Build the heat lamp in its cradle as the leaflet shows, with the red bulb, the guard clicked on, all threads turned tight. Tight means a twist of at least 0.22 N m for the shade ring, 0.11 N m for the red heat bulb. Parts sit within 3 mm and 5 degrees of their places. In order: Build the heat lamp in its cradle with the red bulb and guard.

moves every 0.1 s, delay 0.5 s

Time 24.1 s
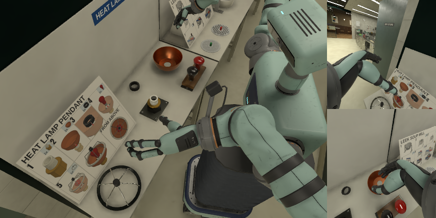C556 R518661477447577464490536593035t513515605i518563605m503563605e616604478 L493605307433553552567513573081t513510603i518411604m503411605e578597240

R504538535494510494500
R503539531494510494500
R500543522494510495500
R498545513494509496500
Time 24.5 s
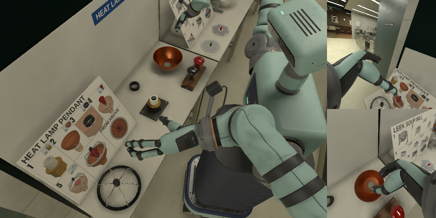C556 R520677493450579464506544589036t513515605i518564605m503563605e611609482 L493605307433553552567513573081t513510603i518411604m503411605e578597240

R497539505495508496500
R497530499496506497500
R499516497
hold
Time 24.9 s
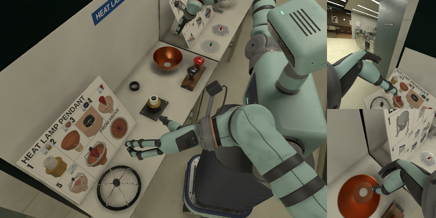C556 R520696506452579463522552582036t513515605i518564605m503563605e604620488 L493605307433553552567513573081t513510603i518411604m503411605e578597240

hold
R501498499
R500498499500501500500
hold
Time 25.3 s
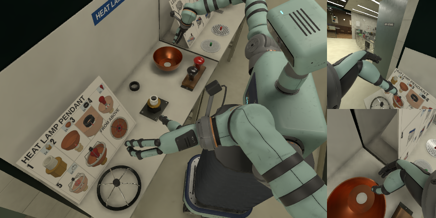C556 R519710507452579461531556577036t513515605i518564605m503563605e598630491 L493605307433553552567513573081t513510603i518411604m503411605e578597240

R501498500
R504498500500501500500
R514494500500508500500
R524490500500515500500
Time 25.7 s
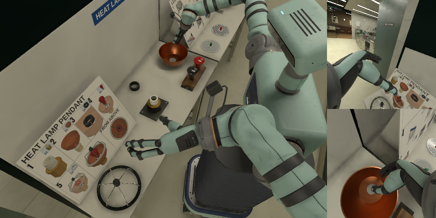C556 R519710507452579462532556576036t513515605i518564605m503563605e598630491 L493605307433553552567513573081t513510603i518411604m503411605e578597240

R529488500500518500500
R530489500500518500500
R530489500500518500500
R529490500500518500500
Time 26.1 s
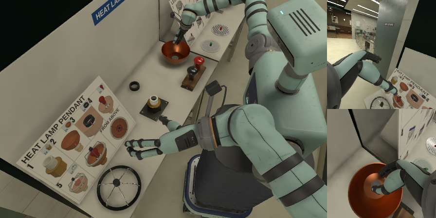C556 R521709507450579464536556575036t513515605i518564605m503563605e600628491 L493605307433553552567513573081t513510603i518411604m503411605e578597240

R529494500500518499500
R526500501500518499500
R513511500500518500500
R500518499500516500500
